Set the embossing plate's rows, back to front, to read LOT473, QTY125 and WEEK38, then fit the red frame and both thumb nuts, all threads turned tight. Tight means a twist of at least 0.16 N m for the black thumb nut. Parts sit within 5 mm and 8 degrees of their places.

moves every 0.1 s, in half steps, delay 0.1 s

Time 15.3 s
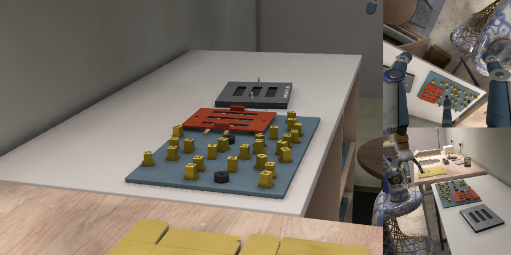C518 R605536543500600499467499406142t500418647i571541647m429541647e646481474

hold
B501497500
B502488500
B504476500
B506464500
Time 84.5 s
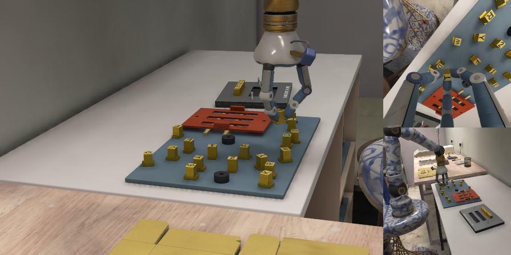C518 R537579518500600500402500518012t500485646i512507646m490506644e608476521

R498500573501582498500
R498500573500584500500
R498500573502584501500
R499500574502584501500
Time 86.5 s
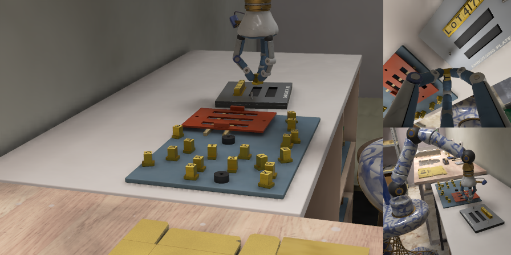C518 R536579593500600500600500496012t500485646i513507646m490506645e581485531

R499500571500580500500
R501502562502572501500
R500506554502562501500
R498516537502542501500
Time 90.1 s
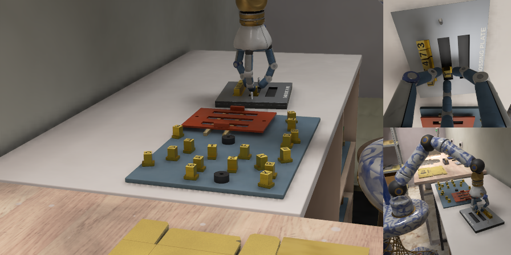C518 R535587610503600507566503425024t500480646i518510646m483510646e565498536

R482460468497468500500
R473478447497452500500
R464492430497438500500
R459498420496428499500
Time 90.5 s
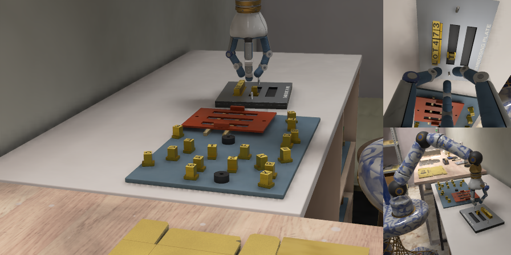C518 R531580602501600506583503445025t500480646i518510646m482510646e570493532

R457500416496422499500
R456500415496422499500
R456500415496422499500
R454500414496422499500
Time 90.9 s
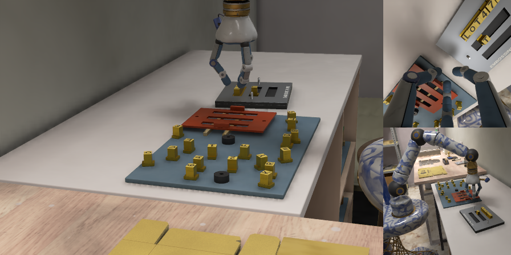C518 R522580585499600504600501497025t500480646i518510646m482510646e574489527

R456498415496422499500
R456498415495422496500
R456500415495422496500
R454502414497422497500
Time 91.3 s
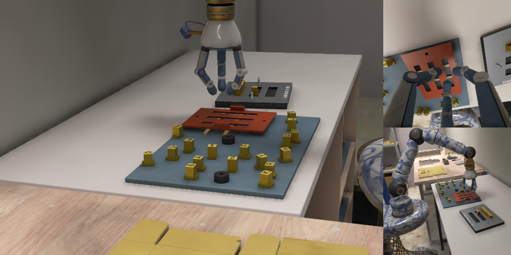C518 R513580567500600501586499551025t500480646i518510646m482510646e576488524

R454500414497420497500
R457500413498422496500
R456500415500422497500
R456500415500422497500
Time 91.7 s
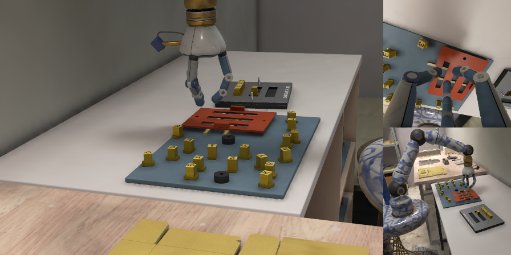C518 R503580549502600501545498589025t500480646i518510646m482510646e573490521

R454500414500420497500
R454500414500422497500
R455500412500422497500
R457500413501422498500
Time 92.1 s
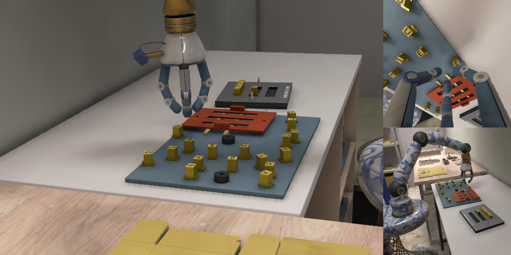C518 R494580532504600503490497599025t500480646i518510646m482510646e569493517

R456500415501422498500
R456500415501422498500
R456500415503424500500
R461504422503428500500
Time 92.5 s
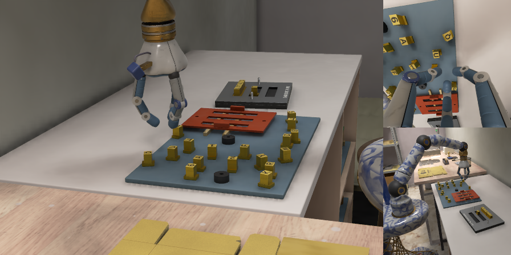C518 R485580514503600507439497579025t500480646i518510646m482510646e563499512

R467508432502438501500
R475514451500454500500
R484520469500472500500
R491522485500486500500
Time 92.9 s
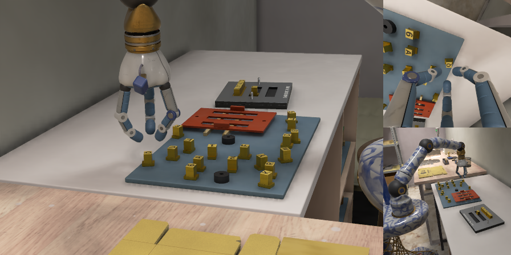C518 R478582501501600509412496548025t500480646i518510646m482510646e558506508

R497516497
R500508500
hold
hold
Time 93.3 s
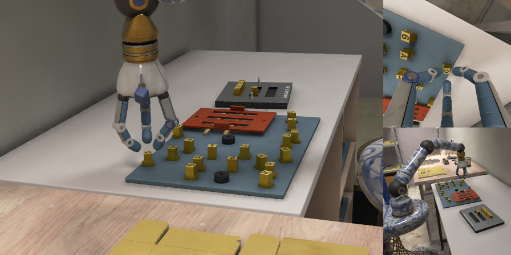C518 R477585500500600509411496545025t500480646i518510646m482510646e556508507

hold
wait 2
R501514506500506500500t500504500i496498500m504498500
R501528508500512500500
R501530506m504498500e496508492
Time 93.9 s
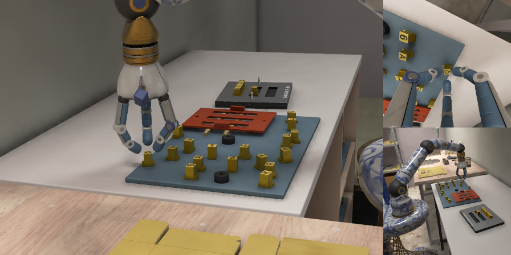C518 R478587501500600509412496547022t500481646i517510646m484509646e556508507

R499520502t500504500i496498500m503498500
R501510498t500502499i496498498m504498498
R500504500t500505498i493495496m507496496
Rt500507496i490494494m510494494
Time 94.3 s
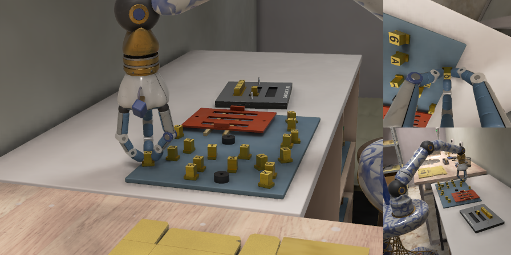C518 R478591501501600509413496550014t500485646i513508646m488507646e555509506

Rt500505498i493495496m506497497
Rt500505498
Rt500504499i495495498m502499500
Rm502499499
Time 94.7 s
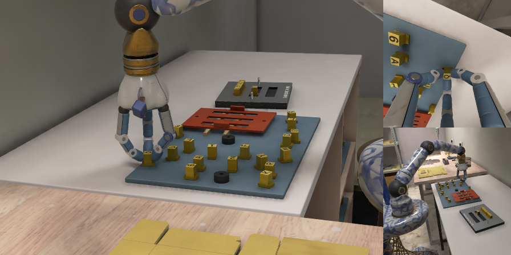C518 R477591501501600509413496550011t500485645i512508645m491506644e555509506

Ri496495498m503498499
Rt500504498
R500492500
R500480500500502500500
R502456504500504500500
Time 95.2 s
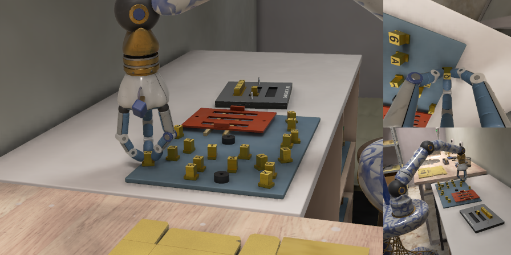C518 R477590501501600509413496550011t500485646i512508646m490506645e556509506

R505440509500508500500
R514446524500522500500
R523464542500538500500t500505498i495495497m503498498
R534482563500558500500t500506497i494494496m504497497
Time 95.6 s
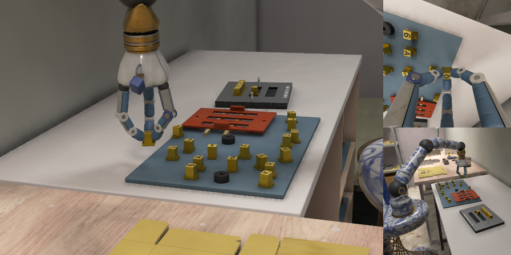C518 R479581503501600509417496556011t500485646i513508646m490506645e558506507

R541492580500570500500t500507497i493493496m505497497
R545498588500578500500i492493495m505497497
R548500590501580498500
R549500589501582498500
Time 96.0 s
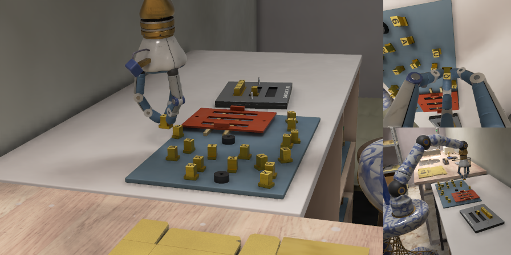C518 R487578518504600507452496588011t500485646i512507646m491505644e564499512

R548498590501582498500
R548498590500582500500
R548500590500580500500
R548498590501580498500
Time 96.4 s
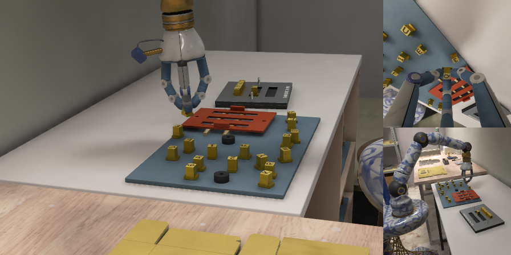C518 R497579537508600503509496599011t500485646i512507646m491505644e568494517

R548498590501582498500
R548498590501580498500
R548500590500580500500i493492495
R548500590500580500500
